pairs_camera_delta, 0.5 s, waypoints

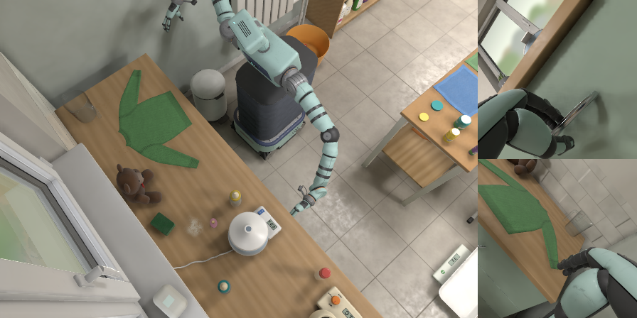R -322 -676 1798, 2 37 93, -73 63 -24, 81, tips 13 -10 103, 18 89 104, 3 90 105. L 253 294 1782, -56 77 32, 41 -8 91, 18, tips 13 -29 105, 18 -58 106, 4 -61 105. Base. Camera 1883, -1 -38 -93

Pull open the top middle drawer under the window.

R: position x=+0 y=+0 z=+0 rotation rx=+0.0 ry=+0.0 rz=+0.0 | L: position x=+0 y=+0 z=+0 grip=-16 thumb thumb_x=+1 thumb_y=-14 thumb_z=-4 index index_x=+0 index_y=+9 index_z=-2 middle middle_x=+0 middle_y=+5 middle_z=-2 | base forward=+0 left=+0 turn_left=+0.0
